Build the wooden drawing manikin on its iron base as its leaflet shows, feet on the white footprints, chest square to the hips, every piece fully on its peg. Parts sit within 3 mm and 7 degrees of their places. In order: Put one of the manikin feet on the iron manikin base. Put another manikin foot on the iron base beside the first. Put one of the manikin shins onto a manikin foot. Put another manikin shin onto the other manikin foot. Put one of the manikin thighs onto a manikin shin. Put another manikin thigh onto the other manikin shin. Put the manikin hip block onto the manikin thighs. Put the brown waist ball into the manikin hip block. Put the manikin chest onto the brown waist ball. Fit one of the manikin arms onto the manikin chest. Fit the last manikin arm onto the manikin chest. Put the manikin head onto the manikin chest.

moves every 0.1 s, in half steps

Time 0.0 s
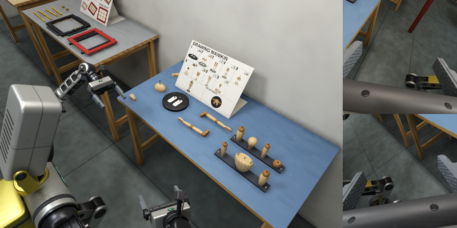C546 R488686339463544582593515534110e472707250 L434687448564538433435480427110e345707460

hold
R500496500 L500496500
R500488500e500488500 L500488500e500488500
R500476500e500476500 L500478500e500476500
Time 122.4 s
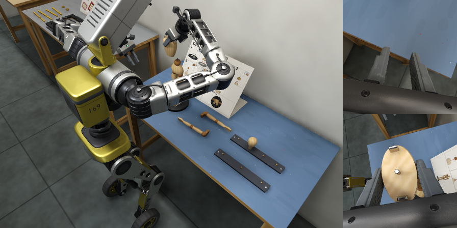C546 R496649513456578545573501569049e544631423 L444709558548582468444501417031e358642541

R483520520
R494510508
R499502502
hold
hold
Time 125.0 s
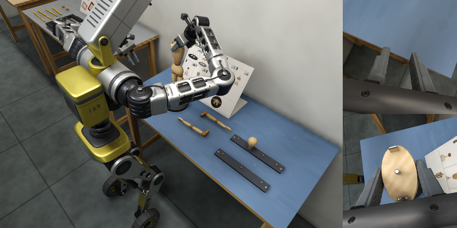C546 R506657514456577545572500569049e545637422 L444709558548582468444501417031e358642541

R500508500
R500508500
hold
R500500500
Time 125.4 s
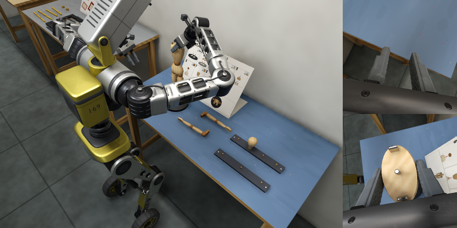C546 R505657513456577546572500569049e545638421 L444709558548582468444501417031e358642541

hold
hold
hold
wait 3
R500500500497500500523
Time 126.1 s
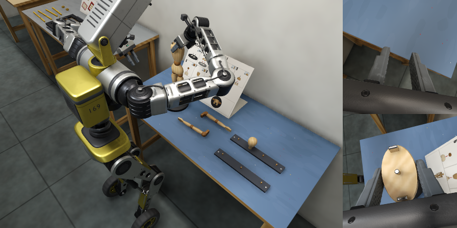C546 R505657513456577545572501569051e545637421 L444709558548582468444501417031e358642541

hold
R500500500500500500500
hold
R502498497
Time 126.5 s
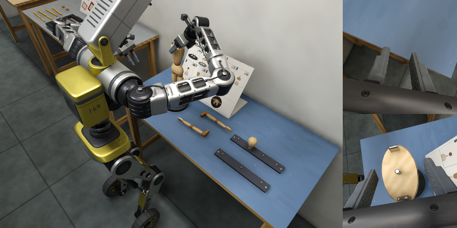C546 R505657513456577545572501569072e545637422 L444709558548582468444501417031e358642541

R510484490
R518468481500502500474
R531456473497508498500
R541454466493516495500
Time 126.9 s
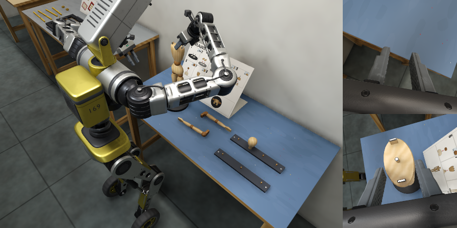C546 R511650509458579546575501566046e546634419 L444709558548582468444501417031e358642541

R547466465486532492500
R551486465479548488500
R553500466476558488500
R550506467477560491500
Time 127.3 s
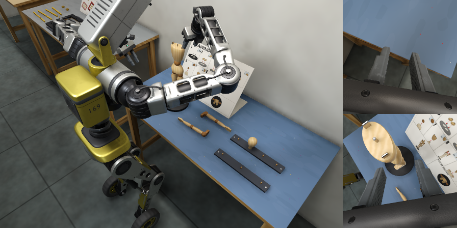C546 R522647501481588544594503535046e546626412 L444709558548582468444501417031e358642541

R547516467479562492500
R546524469481562496500
R542532471484562498500
R540540472486564500500
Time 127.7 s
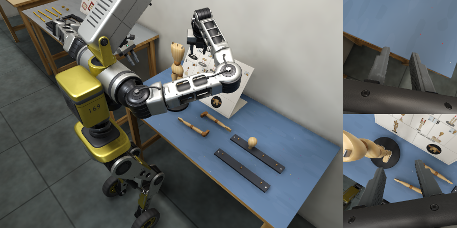C546 R531653494503593535599502488046e546622408 L444709558548582468444501417031e358642541

R537546472487564501500
R536550474489564502500
R533556474493564503500e503504490
R532564476496564502500
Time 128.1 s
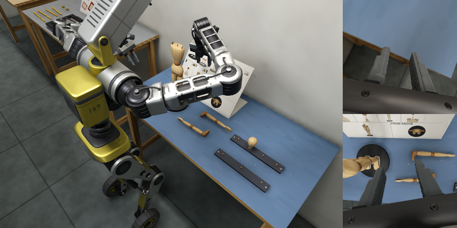C546 R539665489516596524582501443046e547623406 L444709558548582468444501417031e358642541

R529568476497566500500
R528570478497566500500
R528572478499564502500
R526574477499564502500
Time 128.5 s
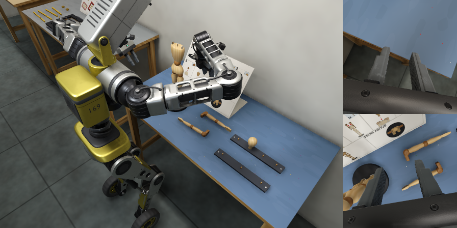C546 R545680484524596513546501411046e548628406 L444709558548582468444501417031e358642541

R526578477497566500500
R525580478498566499500
R522580479500566497500
R521582478500564497500
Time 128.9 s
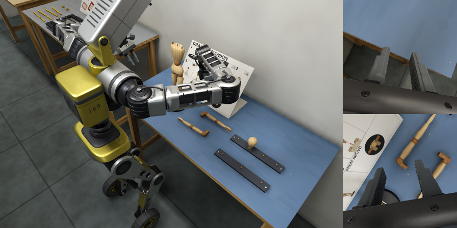C546 R550698479528596499497499400046e548635409 L444709558548582468444501417031e358642541

R522584479500564497500
R522584479500564497500e495538521
R519584479500564497500e493538520
R518580481500562497500e492540521
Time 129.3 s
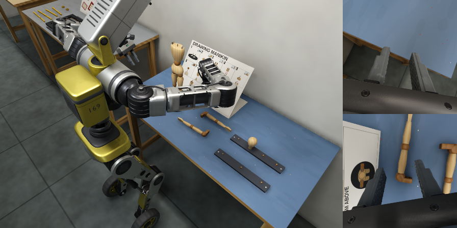C546 R555716474525596485451499413046e547644413 L444709558548582468444501417031e358642541

R515572482500554497500
R512558486500544497500
R509538491500530497500
R503524495500518500500
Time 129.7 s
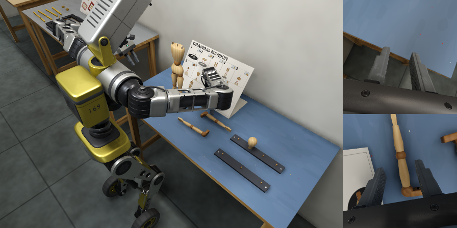C546 R557728472522595477428500431046e545651416 L444709558548582468444501417031e358642541

R502510497500508500500
hold
hold
hold
R502514497
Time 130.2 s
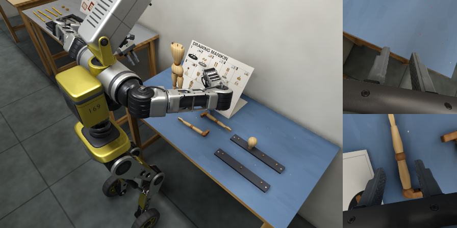C546 R557728471521595477426500432046e545652416 L444709558548582468444501417031e358642541

R506530495
R509542491
R510546490
R508544489
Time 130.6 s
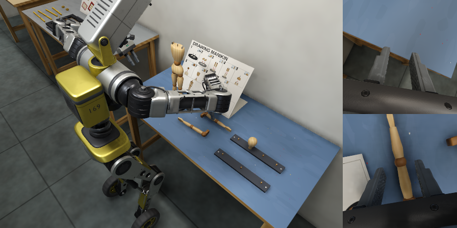C546 R559736470521595477427499432046e544656416 L444709558548582468444501417031e358642541

R507540490
R507530493
R506522495
hold
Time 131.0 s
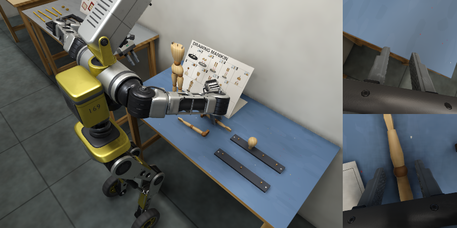C546 R561743468521595477427499432046e543660416 L444709558548582468444501417031e358642541

hold
hold
R500500500500500500460 L513502492506508502515
R500498500500500500460 L528504481512520504500
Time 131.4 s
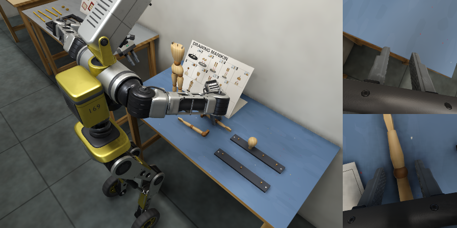C546 R561744468521595477427500432044e543660416 L445709558547582468442502418036e359643541

R500482500502500501460 L546504466517534507500
R499460502502498501481 L556500456519546508500
R495432507505490503500 L559488448517556504500
R489408512509480509500 L553476439512560501500
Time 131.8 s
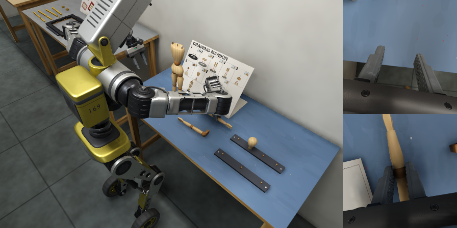C546 R560735468520596479429500430019e545655413 L456709549533588466419508442046e370651547

R480392518515464513500 L545462426502562497500
R473388525521450519500 L537452413496562495500
R469392527524444522500e511454454 L529446400493558490500
R469400527524444522500e507456459 L523442391491552489500
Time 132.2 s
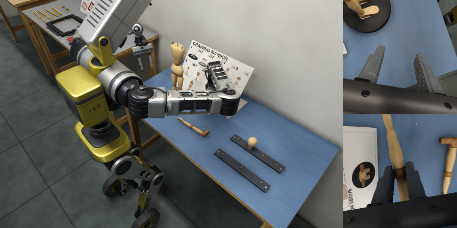C546 R555712473512599499456504410019e548645403 L465699530518587454402512484046e382655550

R466412527525444523500e503472468 L522442386490544486500e545506510
R466422527524444525500 L523442384490538483500e549504507
R467434526523444523500 L529442386492532480500e551504507
R467446526524444522500 L532446388493524478500
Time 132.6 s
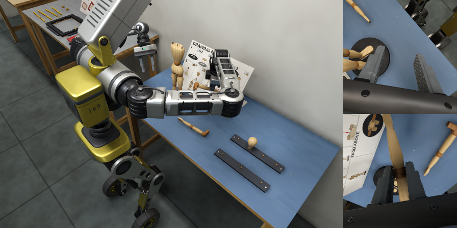C546 R547694479491598518495517402019e549640397 L470686505514582444404524512046e394656552

R465458525524444522500 L542448392496516475500
R467466523524446522500 L554448396500508473500
R470476518521454519500 L568450404508498469500
R476484513517462514500 L581454413514488463500
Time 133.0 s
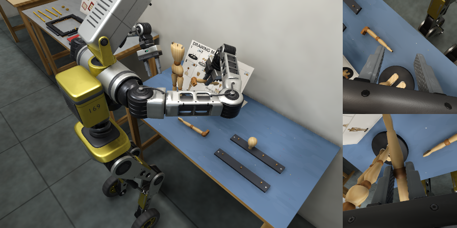C546 R540686484467591526528536411019e549642398 L481675483526579444412543519046e411657552

R483490510512472511500 L591460427520476461500
R490494507508484506500 L596464443527468458500
R496498502503494502500 L593470463532462461500
L581476479533460464500
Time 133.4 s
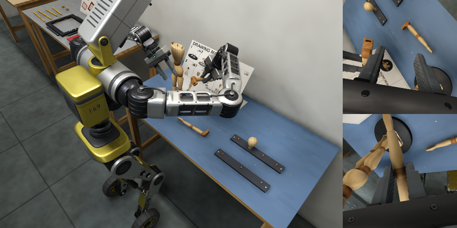C546 R538685485459587526538543418019e549644400 L501668470558576469424563513046e435650546

R500500500 L565480492528464471500
R500500500500500500500 L550484499523470477500
L534490500517478483500
L520494499510486490500
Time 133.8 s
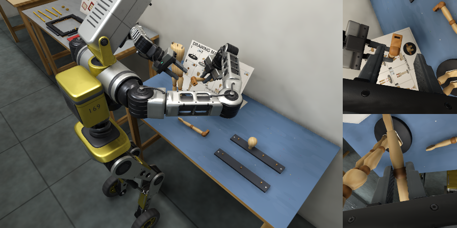C546 R538685485459587526538543418019e549644400 L512664468574567496434574510046e449644537

L509496501505494496500
hold
hold
hold
